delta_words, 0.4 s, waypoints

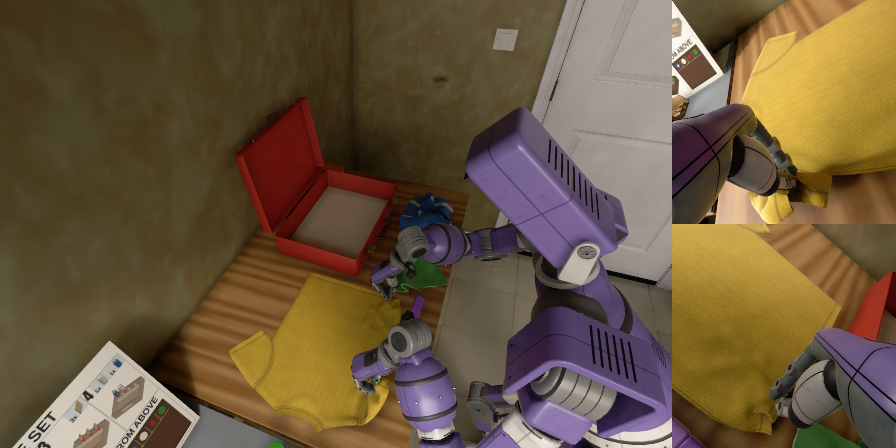R 122 975 745, 23 97 -9, -94 25 24, 0, tips 12 42 122, 23 51 126, 1 55 126, -13 53 122. L 58 953 469, 16 99 -6, 98 -16 -8, 0, tips 14 -41 125, 21 -50 126, 3 -52 126, -12 -47 122. Base. Camera 1009, -2 67 74, 100 3 0

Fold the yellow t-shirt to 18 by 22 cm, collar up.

R right 9 up 4 near 2 ccw 10 tipleft 6 open 39t501479501i500522500m502519500r500520500 L right 0t506465482i498522489m501511494r500499500 B500500500
